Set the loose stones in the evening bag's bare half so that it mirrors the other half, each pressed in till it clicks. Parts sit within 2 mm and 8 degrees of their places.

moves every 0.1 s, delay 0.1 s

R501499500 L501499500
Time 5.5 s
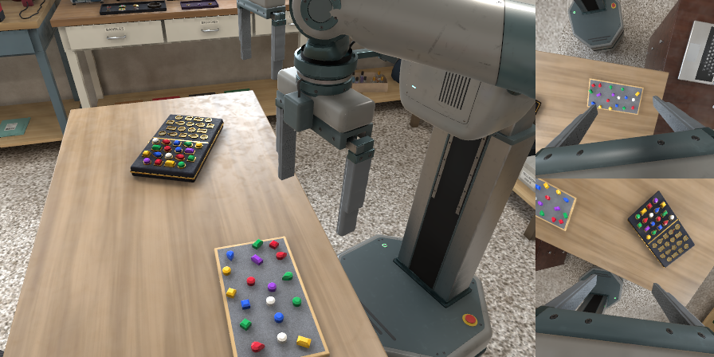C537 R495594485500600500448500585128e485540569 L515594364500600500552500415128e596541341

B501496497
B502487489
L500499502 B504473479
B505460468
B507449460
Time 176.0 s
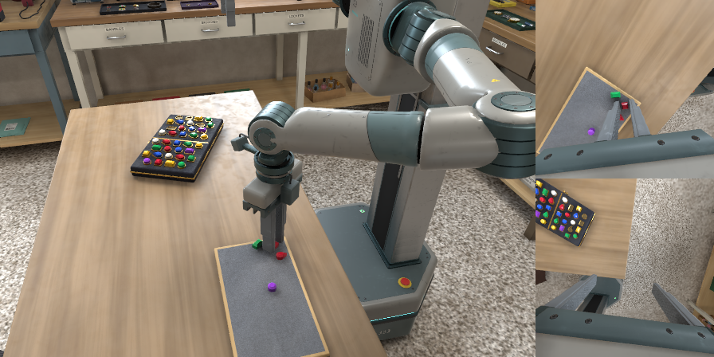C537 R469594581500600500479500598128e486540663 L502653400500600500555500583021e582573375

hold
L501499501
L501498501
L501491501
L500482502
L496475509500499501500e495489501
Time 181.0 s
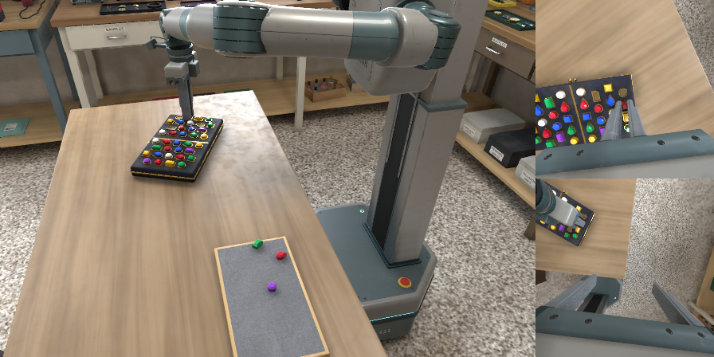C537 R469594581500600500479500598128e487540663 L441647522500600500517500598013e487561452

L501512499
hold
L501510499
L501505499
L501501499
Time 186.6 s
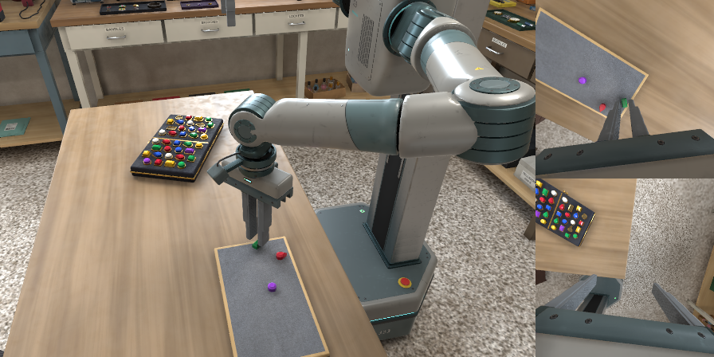C537 R469594581500600500479500598128e486540663 L494651400500600500421500561019e574568376

L501507500
L501503501
L501501501500500500481
hold
hold
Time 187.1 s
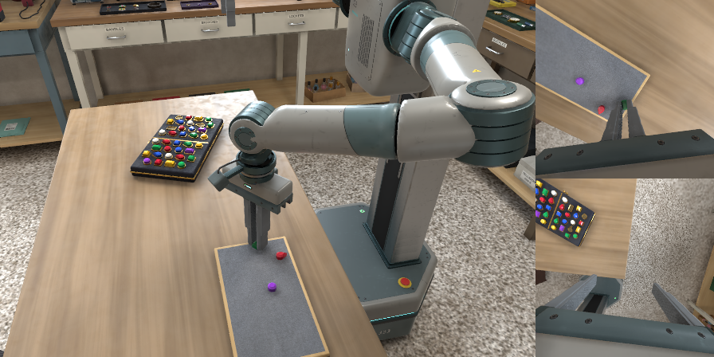C537 R469594581500600500479500598128e486540663 L494653400500600500421500561011e574569376

hold
L501497500
L501490500
L500482502
L496475509500502500500
L491474519500505500500
L480477536500510500500e467483508
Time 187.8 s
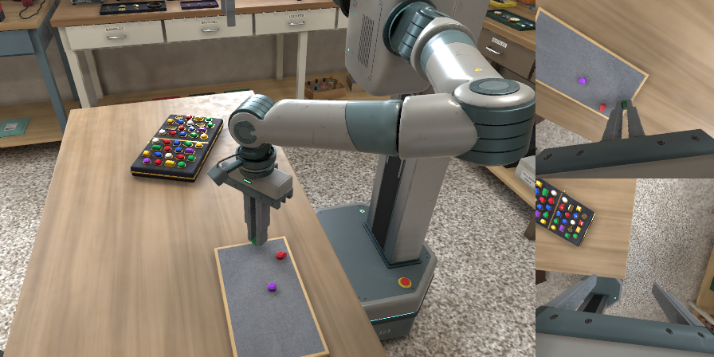C537 R469594581500600500479500598128e486540663 L493648401500600500421500562011e573567376

L471482552500515500500e451481513
L464487565500518500500e440478518
L461491570500520500500
L461494571500520500500
L461496571501521500500
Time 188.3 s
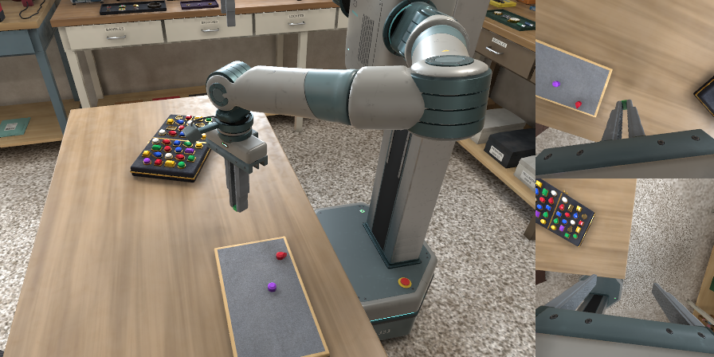C537 R469595581500600500479500598128e486540663 L481642423500600499436501577011e551559383

L461497571501521501500e434489535
L460498571501521501500
L461499571500520501500
L460499571500520501500
L461498571500520501500
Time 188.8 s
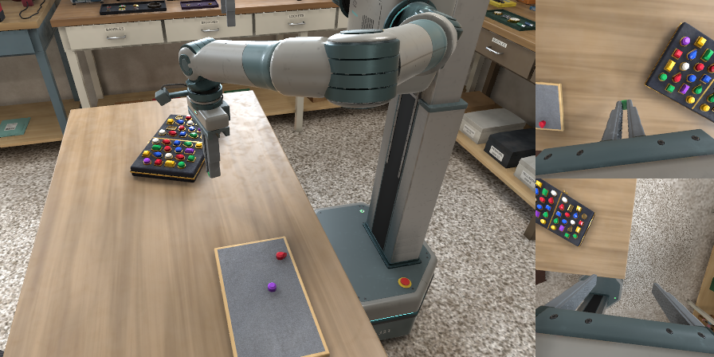C537 R469594581500600500479500598128e486540663 L465641450500600500460501592011e525556398

L461499571501520500500e443501553
L461499571501520500500e446500557
L461499571501521500500
L461499571500521501500
L461499570500521501500
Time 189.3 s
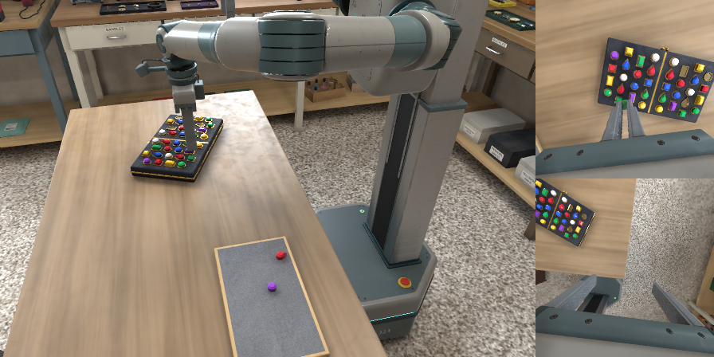C537 R469595581500600500479500598128e487540663 L448641478501600500488500599011e503556421

L461500569500520501500
L463501566501519501500
L470502554501515501500
L479504539501511501500
L489506522
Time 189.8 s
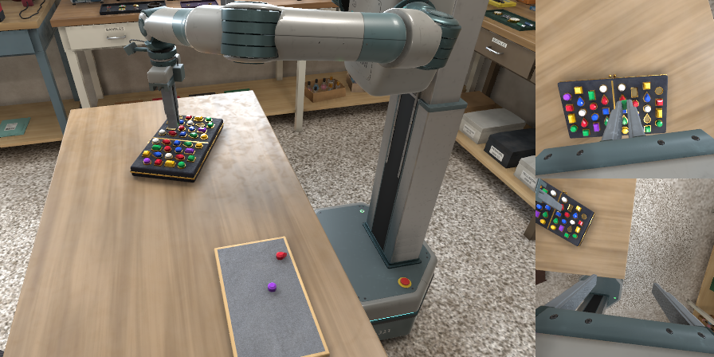C537 R469595581500600500479500598128e487540663 L433642504501600500513500599011e490560444

L495507509500503501500
hold
L501503499500501501500
hold
hold
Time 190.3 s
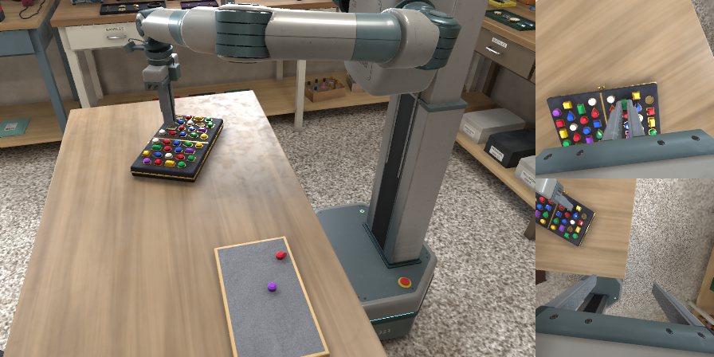C537 R469594581500600500479500598128e487540663 L431644508500600500518500598011e489562447

hold
hold
hold
hold
L501499498
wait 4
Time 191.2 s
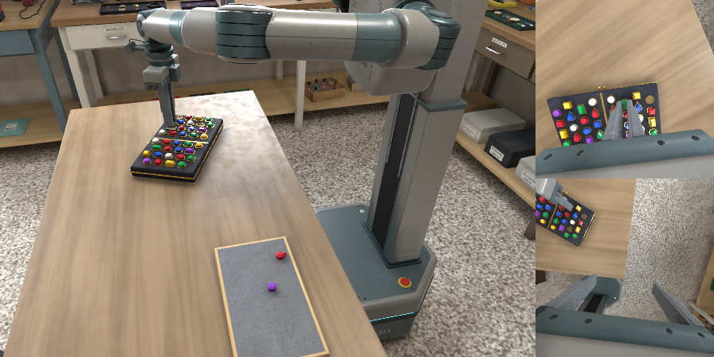C537 R469595581500600500479500598128e487540663 L431644508500600500518500598011e489562447

L502502499
L502505498
L502507498
L501508499
L501508499
L501509500
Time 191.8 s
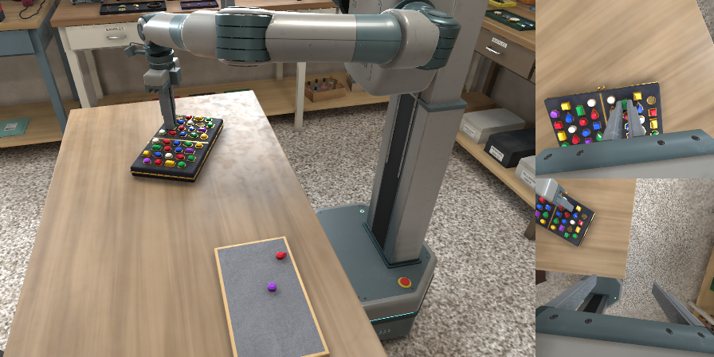C537 R469595581500600500479500598128e487540663 L431647508500600500518500598011e489563446

L501509499
L501511499
L501512499
L500510499
L500505499
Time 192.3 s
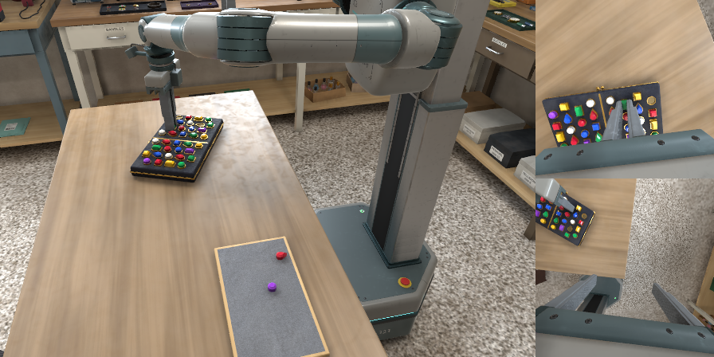C537 R469594581500600500479500598128e486540663 L431647508500600500518500598011e489564447

L501500499
L501499499
hold
hold
hold
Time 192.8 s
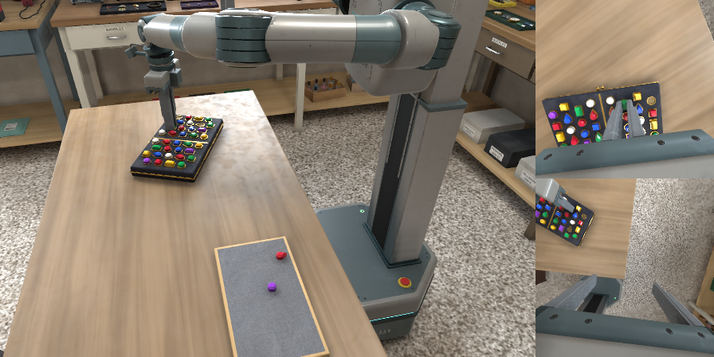C537 R469595581500600500479500598128e486540663 L431647508500600500518500598011e489564446

hold
hold
L500499499500499500510
L500499499500499500506
hold
hold
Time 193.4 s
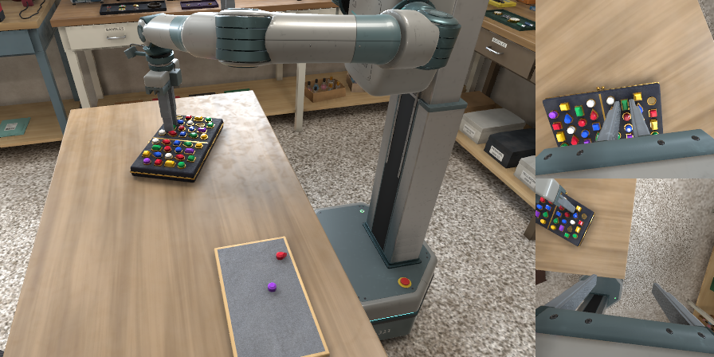C537 R469595581500600500479500598128e487540663 L431647508500600500517500599017e489564447

L502495500
L502487500
L504483495500503500500
L509485487500509500500
L520491471500519500506e513492470
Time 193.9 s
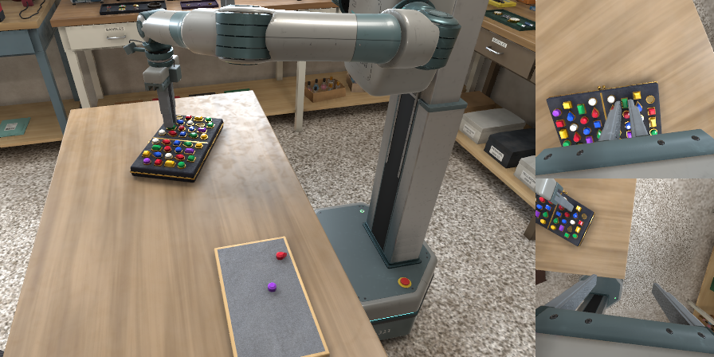C537 R469595581500600500479500598128e487540663 L432643507500600500520500598017e490561445

L532495452500531500500
L542497436500541500500
L547497427500547500500
L549498425500549499500
L550498425500550499500
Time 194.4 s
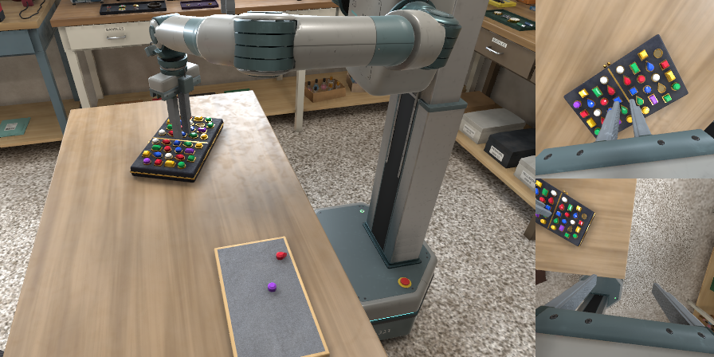C537 R469594581500600500479500598128e487540663 L447642483499600500566501575023e503560421

L550499425500550499500e555503436
L550499425500550499500
L550499425500550499500
L550499425499550499500
L550499424499550499500
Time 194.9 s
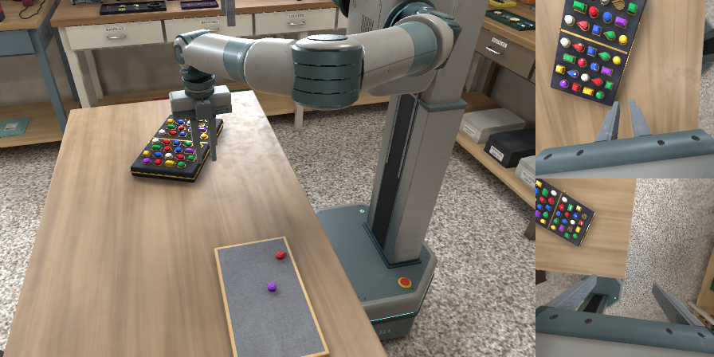C537 R469594581500600500479500598128e487540663 L466642454499600500599501516023e527562395

L550500425499550499500e571510457
L550500425500550499500e575510461
L550500426500550500500e576511467
L550500426500551500500e577514472
L550500426499551500500e576513478
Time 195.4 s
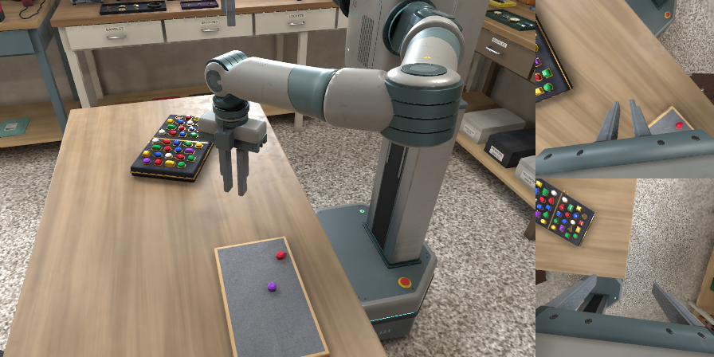C537 R469594581500600500479500598128e486540663 L485642424499600501586501449023e559566379

L549501426499550499500
L549503427499550499500
L543507436499544499500
L534513450499534500500
L522517468499522500500
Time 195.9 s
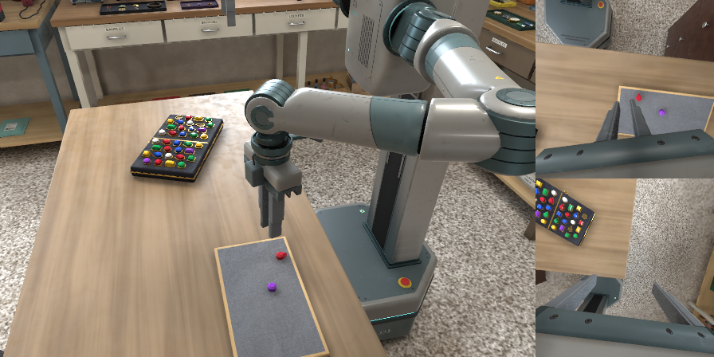C537 R469594581500600500479500598128e486540663 L503644397500600501539501408023e586572375

L512516484499512500500
L505511494
hold
L501502501
hold
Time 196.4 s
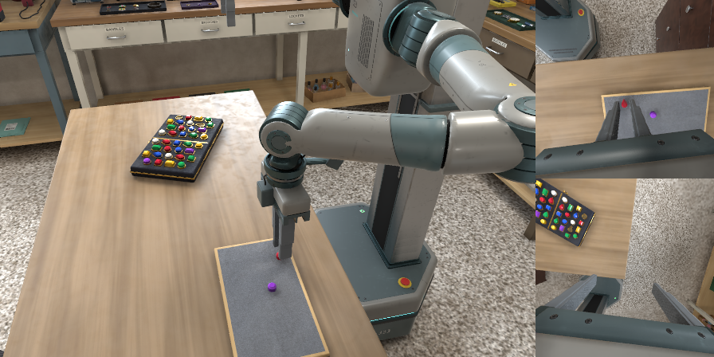C537 R469594581500600500479500598128e486540663 L506649392500600500529500404023e589574374

hold
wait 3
L500498502
L500498503
hold
hold
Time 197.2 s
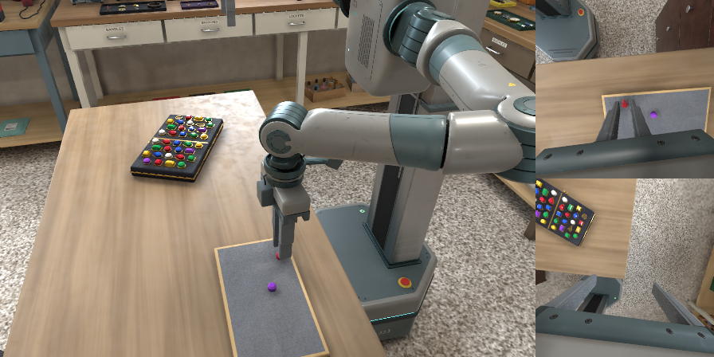C537 R469594581500600500479500598128e486540663 L506649393500600500529500404023e589574374

hold
L500505501
L500511500
L500512500
L500508500
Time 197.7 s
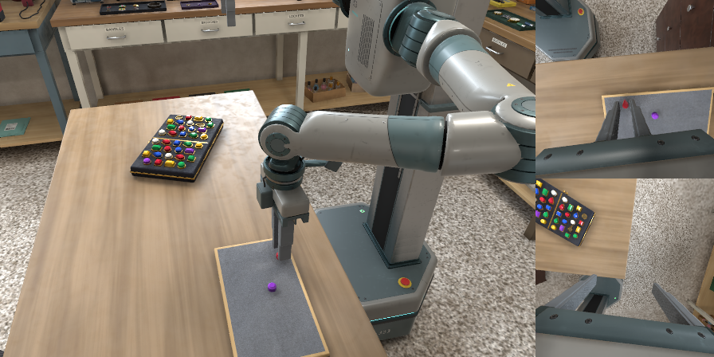C537 R469594581500600500479500598128e486540663 L506652393500600500530500404023e588575374

hold
L501501501500500500477
hold
hold
hold
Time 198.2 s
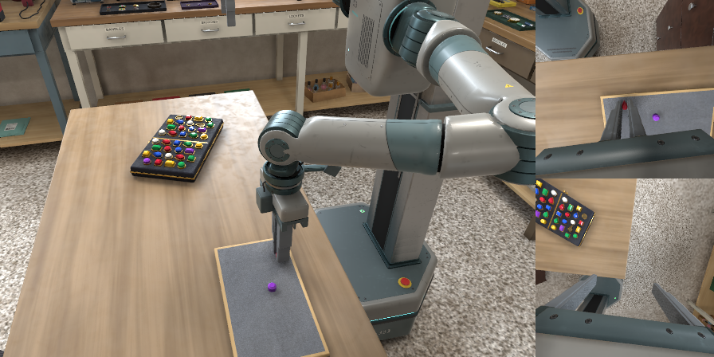C537 R469594581500600500479500598128e486540663 L506653393500600500530500404013e588575374

L501498501
L501490501
L500482503500499500500
L497475510500494500500
L492473520500487500500
L483477540500475500500e470487502
L474482558500464500500e454484504
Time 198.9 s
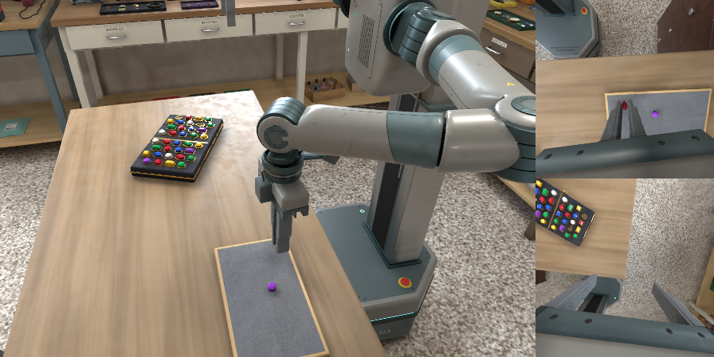C537 R469594581500600500479500598128e486540663 L504646396500600500537500407013e585573375

L469487571500456500500e440482508
L466491577500452500500e432484512
L466494579500450500500e427485517
L466496579501450500500e427485521
L466497579501450501500e425485527
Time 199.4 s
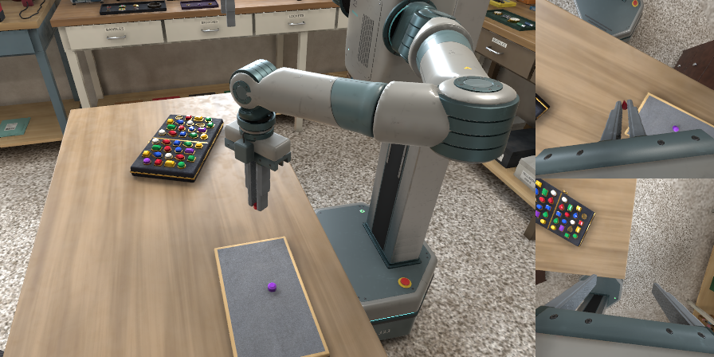C537 R469595581500600500479500598128e486540663 L491642424500600499583499445013e559566379

L466498579501450501500e425487532
L467498580501449501500e426487537
L466499579501449501500
L466498579501449501500
L466499579501450501500
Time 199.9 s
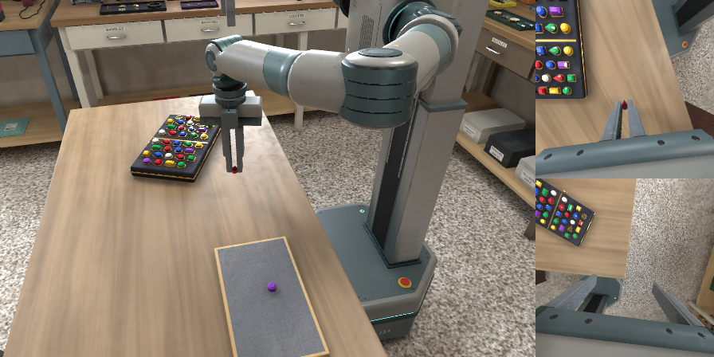C537 R469595581500600500479500598128e486540663 L477641455500600499599500511013e530561394

L466499579500450500500e434492557
L466499578500450500500e438493561
L466499578500449501500e442492566
L466499578500450501500e448495567
L467500578500450501500e453496569
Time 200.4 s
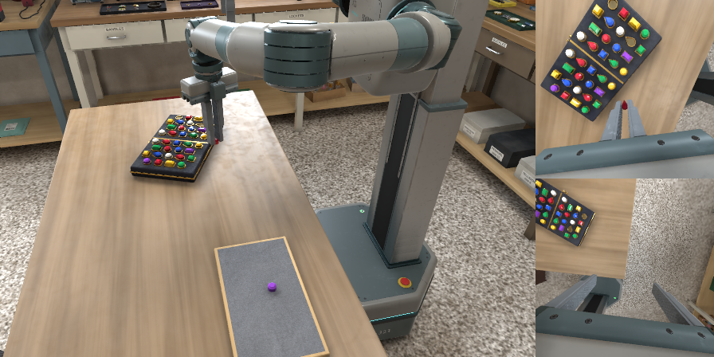C537 R469595581500600500479500598128e486540663 L463641486501600499570500572013e505557418

L468500574501452501500
L474502560501461501500
L482504543501472501500
L490506524500484501500
L496507510500492501500
